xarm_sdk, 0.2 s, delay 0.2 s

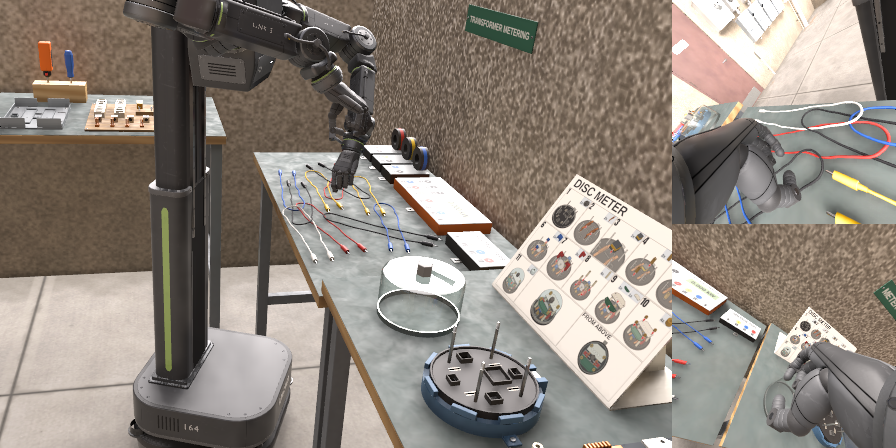R 391 -345 357, 1 0 -100, 99 17 1, 12, tips 14 22 91, 14 56 91, 5 37 63, -8 34 56, -18 33 50. L 330 68 77, 0 0 -100, 19 98 0, 11, tips 14 -22 91, 14 -56 92, 5 -37 62, -8 -34 56, -18 -33 50. Base. Camera 537 -1634 731, -11 91 -40, 98 16 8
right.set_servo_cartesian([391.3, -344.9, 357.5, 179.6, 0.0, 99.9])
right.set_gripper_position(123)
right.move_thumb(14.0, 22.3, 90.7)
right.move_index(14.5, 56.5, 91.5)
right.move_middle(5.1, 36.7, 62.7)
right.move_ring(-8.3, 33.8, 55.7)
right.move_little(-17.8, 33.1, 50.0)
left.set_servo_cartesian([329.9, 68.4, 76.5, -179.9, 0.0, 168.9])
left.set_gripper_position(121)
left.move_thumb(14.1, -22.4, 91.0)
left.move_index(14.4, -56.3, 91.6)
left.move_middle(5.2, -36.7, 62.2)
left.move_ring(-8.4, -33.7, 55.7)
left.move_little(-18.1, -32.9, 50.3)
base.move(0.0, 0.0, 0.0)

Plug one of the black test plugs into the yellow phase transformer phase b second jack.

right.set_servo_cartesian([393.5, -345.2, 356.5, 179.6, 0.0, 99.9])
right.set_gripper_position(125)
right.move_thumb(14.1, 22.2, 90.7)
right.move_index(14.4, 56.6, 91.5)
right.move_middle(5.0, 36.7, 62.8)
right.move_ring(-7.6, 33.9, 55.7)
right.move_little(-17.2, 33.1, 50.1)
left.set_servo_cartesian([334.9, 68.7, 26.7, -179.9, -0.1, 168.9])
left.set_gripper_position(151)
left.move_thumb(14.1, -20.9, 91.0)
left.move_index(14.4, -57.8, 91.6)
left.move_middle(4.6, -36.7, 62.1)
left.move_ring(-8.4, -33.6, 56.4)
left.move_little(-17.6, -33.6, 50.1)
base.move(0.1, 0.0, 0.0)
